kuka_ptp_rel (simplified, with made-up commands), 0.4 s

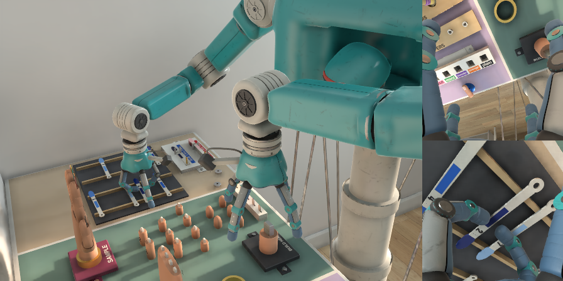R joints -12 48 -2 100 47 -84 27, 276 -506 13, 0 0 -100, 93 -36 0, 13, tips 0 -13 111, 93 0 112, 0 13 111, -96 0 109. L joints 85 14 -81 94 -97 82 6, 350 -46 211, 0 0 -100, 0 -100 0, 126, tips 0 73 123, 73 0 123, 0 -73 123, -73 0 123. Torso joints 574. Base. Camera 817 310 666, -62 -62 -47, -69 72 -4

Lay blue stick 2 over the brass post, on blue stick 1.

R: PTP_REL {A1 0.16, A2 -0.29, A3 -0.35, A4 -0.55, A5 -0.31, A6 0.44, A7 -0.15}
R: GRIP(11.5)
R: SET_thumb({thumb_x 0.0, thumb_y 2.0, thumb_z 0.1})
R: SET_middle({middle_x 0.0, middle_y -2.8, middle_z 0.1})
